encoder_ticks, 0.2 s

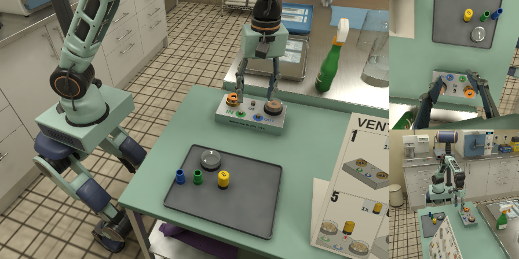R joints -26 30 -19 69 9 82 70, 572 133 1024, 2 -1 -100, -88 -47 -1, 70. Torso joints 242. Base. Camera 691 -461 1452, -34 64 -69, 90 44 -3
1755,2385,1834,2832,2148,2981,2847,70,242,0,0,2048

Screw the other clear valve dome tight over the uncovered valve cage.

1812,2341,1884,2908,2116,2943,2538,70,242,0,0,2048
